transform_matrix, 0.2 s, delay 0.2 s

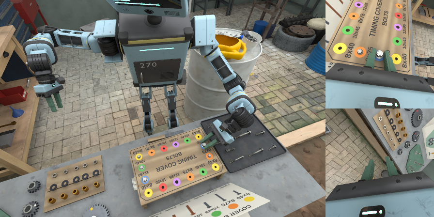R 344 -498 267, 43 0 -90, 89 -16 42, 33. L 542 185 133, 19 -74 -65, -97 -23 -2, 23. Base. Camera 886 -35 838, -64 5 -77, 10 99 -2
right matrix: 0.145 0.893 0.426 0.344 0.987 -0.162 0.004 -0.498 0.072 0.420 -0.905 0.267; gripper: 0.033
left matrix: 0.139 -0.972 0.190 0.542 -0.635 -0.235 -0.736 0.185 0.760 -0.019 -0.650 0.133; gripper: 0.023
base: 0.000 0.000 0.000

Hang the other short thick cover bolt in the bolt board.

left matrix: 0.138 -0.972 0.191 0.542 -0.636 -0.235 -0.735 0.185 0.759 -0.020 -0.650 0.133; gripper: 0.035
